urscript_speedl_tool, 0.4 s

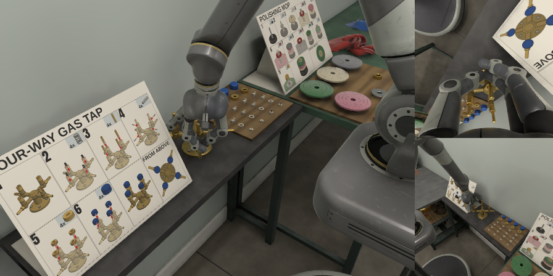R -15 626 808, -6 99 14, -100 -7 6, 0, tips 0 -9 175, 30 -2 174, 0 8 178, -30 105 172. Base. Camera 727, 0 61 79, 100 0 0

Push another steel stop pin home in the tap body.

speedl(in_tool([-0.008, 0.001, 0.001, 0.00, 0.00, 0.00]), a=5)
rq_move(255)
set_thumb([0.000, 0.000, 0.000])
set_index([0.000, 0.000, 0.000])
set_middle([0.000, 0.000, 0.000])
set_ring([0.000, 0.000, 0.000])
set_base([0.000, 0.000, 0.000])
